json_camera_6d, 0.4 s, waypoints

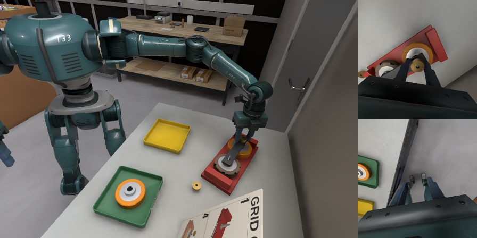R -452 108 444, -5 79 61, -97 12 -23, 51. L 253 76 718, -5 79 62, 99 -4 12, 37. Base. Camera 583, 4 -79 -61
{"right": {"position": [-0.452, 0.108, 0.444], "rotation": [0.252, 0.601, -0.759, -0.967, 0.118, -0.228], "gripper": 0.051}, "left": {"position": [0.253, 0.076, 0.718], "rotation": [-0.122, -0.618, 0.777, 0.991, -0.039, 0.124], "gripper": 0.037}, "base": [0.000, 0.000, 0.000]}

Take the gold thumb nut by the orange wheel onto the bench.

{"right": {"position": [-0.452, 0.108, 0.443], "rotation": [0.252, 0.601, -0.759, -0.967, 0.118, -0.228], "gripper": 0.051}, "left": {"position": [0.253, 0.077, 0.718], "rotation": [-0.008, -0.623, 0.782, 0.999, 0.028, 0.032], "gripper": 0.045}, "base": [0.000, 0.000, 0.000]}
